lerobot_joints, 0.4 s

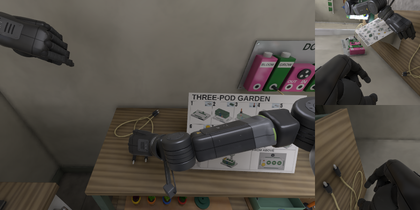R joints 97 25 -105 122 28 -51 19, 452 54 113, 71 -1 -70, 1 100 0, 13, tips 15 27 124, 15 66 125, 6 44 74, -10 40 66, -22 39 60. L joints 98 59 -50 91 117 -82 -80, 504 261 402, 68 -18 -71, 26 96 0, 13, tips 15 -27 124, 15 -67 126, 7 -43 74, -10 -40 66, -21 -39 59. Torso joints 248. Base. Head 0 33. Camera 122 2 550, 79 0 -61, 0 -100 0
{"right_j1.pos": 96.6, "right_j2.pos": 25.1, "right_j3.pos": -104.8, "right_j4.pos": 121.8, "right_j5.pos": 27.6, "right_j6.pos": -51.2, "right_j7.pos": 18.9, "right_grip.pos": 13, "right_thumb_x.pos": 15.1, "right_thumb_y.pos": 27.1, "right_thumb_z.pos": 124.1, "right_index_x.pos": 15.3, "right_index_y.pos": 66.1, "right_index_z.pos": 125.1, "right_middle_x.pos": 6.3, "right_middle_y.pos": 43.9, "right_middle_z.pos": 74.1, "right_ring_x.pos": -10.1, "right_ring_y.pos": 39.9, "right_ring_z.pos": 66.1, "right_little_x.pos": -21.7, "right_little_y.pos": 39.1, "right_little_z.pos": 59.7, "left_j1.pos": 98.0, "left_j2.pos": 59.4, "left_j3.pos": -50.2, "left_j4.pos": 90.9, "left_j5.pos": 116.8, "left_j6.pos": -81.9, "left_j7.pos": -80.0, "left_grip.pos": 14, "left_thumb_x.pos": 15.4, "left_thumb_y.pos": -26.8, "left_thumb_z.pos": 124.2, "left_index_x.pos": 15.4, "left_index_y.pos": -66.7, "left_index_z.pos": 125.8, "left_middle_x.pos": 6.7, "left_middle_y.pos": -43.0, "left_middle_z.pos": 74.2, "left_ring_x.pos": -10.0, "left_ring_y.pos": -40.1, "left_ring_z.pos": 66.4, "left_little_x.pos": -21.2, "left_little_y.pos": -39.2, "left_little_z.pos": 59.3, "t1.pos": 247.7, "forward.pos": 0.0, "left.pos": 0.0, "turn_left.pos": 0.0, "pan.pos": 0.0, "tilt.pos": 33.0}

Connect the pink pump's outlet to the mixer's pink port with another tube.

{"right_j1.pos": 87.0, "right_j2.pos": 24.6, "right_j3.pos": -107.9, "right_j4.pos": 119.6, "right_j5.pos": 13.8, "right_j6.pos": -52.2, "right_j7.pos": 21.9, "right_grip.pos": 14, "right_thumb_x.pos": 14.9, "right_thumb_y.pos": 26.7, "right_thumb_z.pos": 124.1, "right_index_x.pos": 14.7, "right_index_y.pos": 66.4, "right_index_z.pos": 125.2, "right_middle_x.pos": 6.3, "right_middle_y.pos": 43.8, "right_middle_z.pos": 73.7, "right_ring_x.pos": -10.1, "right_ring_y.pos": 39.8, "right_ring_z.pos": 66.1, "right_little_x.pos": -21.5, "right_little_y.pos": 39.1, "right_little_z.pos": 59.8, "left_j1.pos": 98.0, "left_j2.pos": 59.4, "left_j3.pos": -50.2, "left_j4.pos": 90.9, "left_j5.pos": 116.8, "left_j6.pos": -81.9, "left_j7.pos": -79.9, "left_grip.pos": 14, "left_thumb_x.pos": 15.3, "left_thumb_y.pos": -26.4, "left_thumb_z.pos": 124.4, "left_index_x.pos": 15.4, "left_index_y.pos": -66.4, "left_index_z.pos": 125.8, "left_middle_x.pos": 6.6, "left_middle_y.pos": -43.0, "left_middle_z.pos": 74.3, "left_ring_x.pos": -10.2, "left_ring_y.pos": -40.2, "left_ring_z.pos": 65.7, "left_little_x.pos": -20.9, "left_little_y.pos": -39.1, "left_little_z.pos": 59.3, "t1.pos": 247.9, "forward.pos": 0.0, "left.pos": 0.0, "turn_left.pos": 0.0, "pan.pos": 0.0, "tilt.pos": 33.0}
